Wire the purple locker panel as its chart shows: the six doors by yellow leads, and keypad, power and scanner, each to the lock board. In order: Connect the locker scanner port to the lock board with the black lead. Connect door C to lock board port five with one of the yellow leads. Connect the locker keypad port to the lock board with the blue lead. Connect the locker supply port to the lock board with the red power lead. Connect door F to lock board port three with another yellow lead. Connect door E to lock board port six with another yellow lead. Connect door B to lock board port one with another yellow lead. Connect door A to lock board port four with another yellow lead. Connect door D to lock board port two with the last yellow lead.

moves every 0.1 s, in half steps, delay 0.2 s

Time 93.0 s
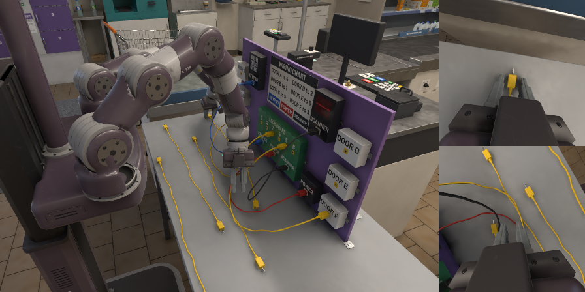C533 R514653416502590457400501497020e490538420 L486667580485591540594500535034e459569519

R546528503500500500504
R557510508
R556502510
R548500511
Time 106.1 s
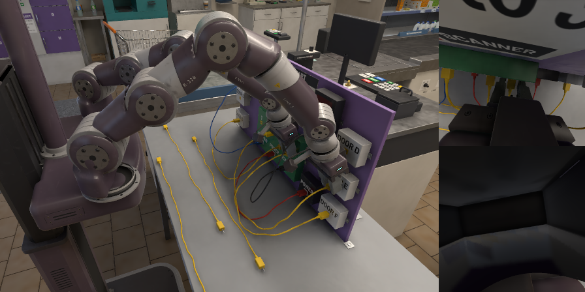C533 R576624391537592514536500407027e502527379 L558628439535592515537501407027e476548444

R464446488508514497500 L429432489501482498500
R464452488513524494500 L409448496501472498500
R468464489515528495500 L396478508500468500500
R470484488514530497473 L392502517499468502500
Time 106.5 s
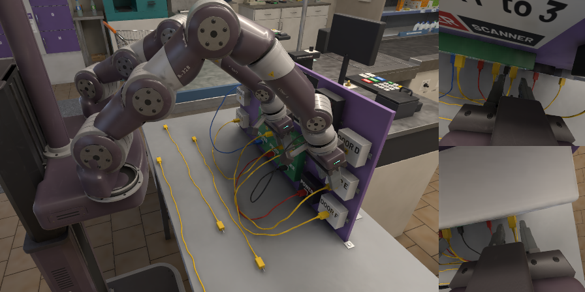C533 R572617390538591515531502405034e495520378 L551620437535592517542501409034e470535443

R468504487512530503500 L391512519499470502500
R465520484511530504500 L390516521502470501500
R464526483511532504500 L391518525502468501500
R464530483509532506500 L392520532502468501500
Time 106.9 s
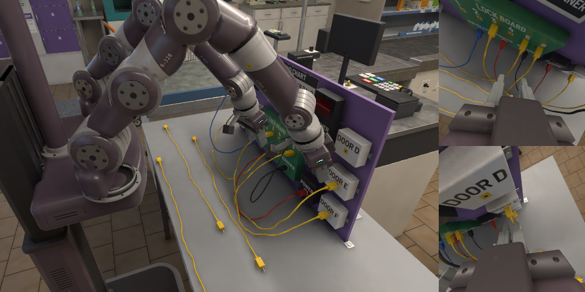C533 R565613387543589515510512401003e489514376 L529618439531592524561500421034e459522442

R465530484508532507500 L396524544501468503500
R467532485506532507500 L404528556499468502500
R467534487505532504500 L412530564500468500500
R465534484505532504500 L419530573502468501500
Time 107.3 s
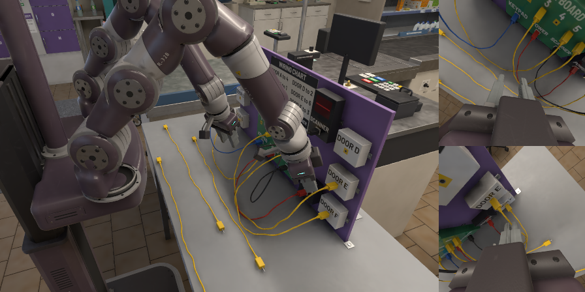C533 R558619383543590511486519403003e489514376 L507622446525592532577501436034e452516443

R463534481504532506500 L425532580502468501500
R463534481501534507500 L433532585502470501500
R462536482500534506500 L439532588502470501500
R462538482498532506500 L446534591500468500500
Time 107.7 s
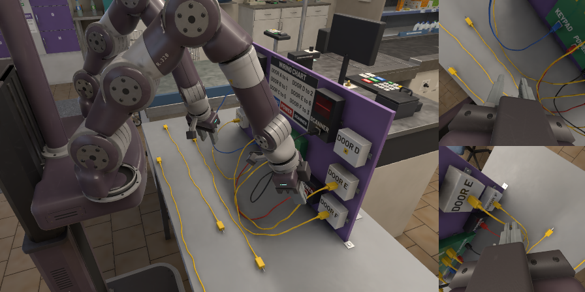C533 R552627380541591504463521410003e490516376 L491629461518591536590500456034e451514448

R461538480495532507500 L451534595500468500500
R461536480495532507500 L455534596502468501500e527522561
R461536480493532506500 L457532597503470499500e525528566
R461536480491532507500 L459534598503470499500
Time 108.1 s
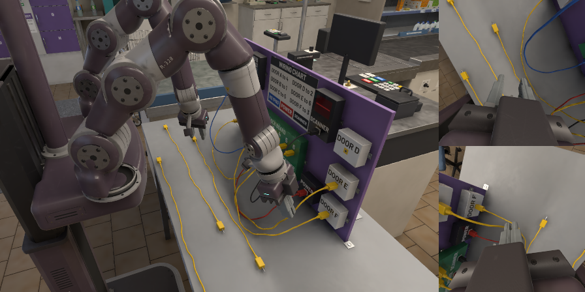C533 R544635375537593494441518421003e493518378 L480636480509592539597501477034e454517458

R459536479491532507500 L461534597503468499500
R459536479491532507500 L465534598503468499500
R459538479489532506500 L472532601503470499500
R466542482487530506500 L494534590503470499500
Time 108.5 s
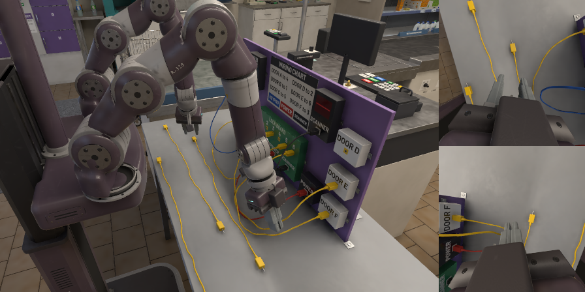C533 R536643371529594481423511437003e497523380 L471644500500591541600501499034e458523473

R476548486485530505500 L524538568503470499500
R482550491486526503500 L535544542502474501500
R491548494491516501500 L521550517502484501500
R495536496496508500530 L505542504501492498500
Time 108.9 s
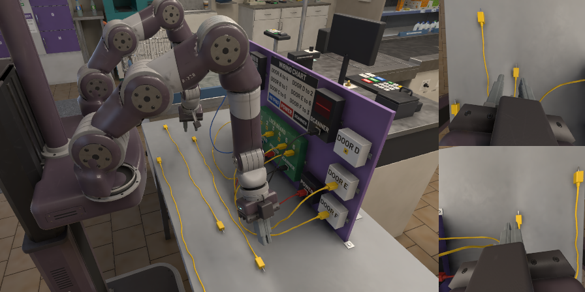C533 R529652367519592466410502456003e503531385 L470652518491591540598500522034e461532488

R496516499498504499500 L498520499501496498500
hold
hold
R498498499
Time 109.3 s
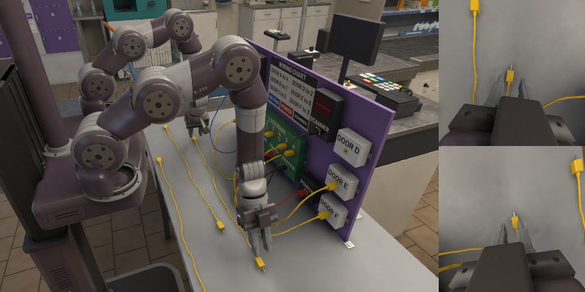C533 R529660367515591461407499464033e507539388 L473660520487591540595500530034e466540490

hold
hold
hold
hold
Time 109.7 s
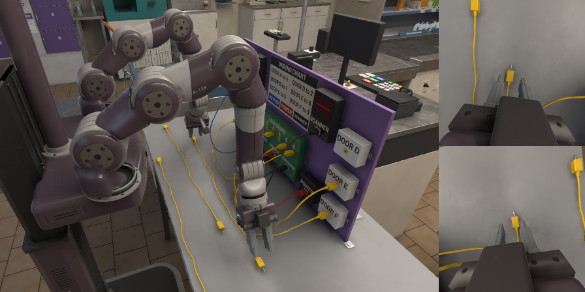C533 R528660367515591461407500464033e507539388 L473660521487591540595500530034e466540490

hold
hold
R499500497 L499500497
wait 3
R493502491 L491500507
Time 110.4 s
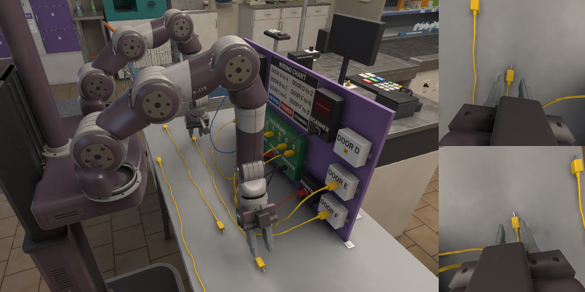C533 R528660366515591461407500464033e507539387 L473660520487591540595500530034e466540490

R487508484500502500500 L485502511500498500500
R488514487 L488510508
R495518496 L495518502
R498518499 L498518499
